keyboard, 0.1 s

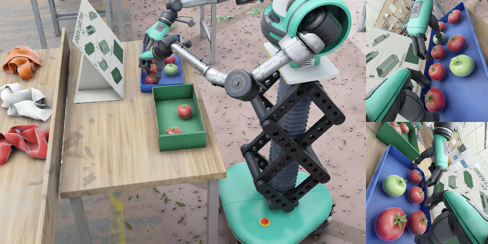R -146 948 1688, -33 94 -5, -40 -19 -89, 65, tips 15 7 125, 24 87 125, 6 87 125, -10 40 66, -21 39 60. L -143 952 1534, -17 99 -3, 54 7 -84, 65, tips 15 -7 125, 24 -87 126, 6 -87 125, -10 -40 66, -22 -39 59. Base. Camera 1003, -1 61 79, 100 2 0

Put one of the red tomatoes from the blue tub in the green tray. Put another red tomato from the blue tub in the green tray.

R> f9 L> f6 w1
